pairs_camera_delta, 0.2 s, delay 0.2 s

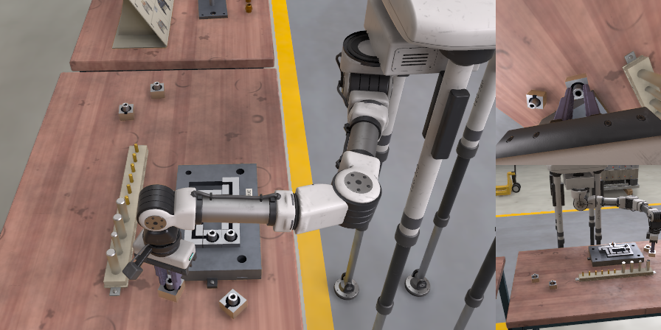R -158 234 1139, 1 71 70, -94 -24 26, 19. Base. Camera 1895, -1 -72 -70

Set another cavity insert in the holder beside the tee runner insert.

position x=+12 y=-108 z=+63 rotation rx=-0.1 ry=+19.4 rz=+19.1 grip=-19 | base forward=+0 left=+0 turn_left=+0.0
